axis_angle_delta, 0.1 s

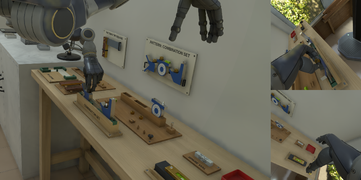R 411 -320 442, 0 0 -100, 100 0 0, 96, tips 15 -12 123, 21 106 124, 4 106 125, -13 107 122, -28 104 102. L 412 226 101, 0 0 -100, 12 99 0, 9, tips 16 -36 123, 24 -61 125, 6 -60 124, -10 -43 56, -22 -41 51. Base. Camera -96 -798 534, 56 75 -34, 82 -56 12

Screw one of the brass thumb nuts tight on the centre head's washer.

right position: 0.0 0.0 0.0; rotation: 0.26 0.96 0.13 0.1
left position: 0.0 -0.1 -0.1; rotation: 0.00 0.00 -1.00 26.0; gripper: 0.0; thumb: -0.1 -0.7 -0.2; index: -0.1 0.4 -0.1; middle: 0.0 0.3 -0.1; ring: 0.0 0.0 0.0; little: 0.0 0.0 0.0
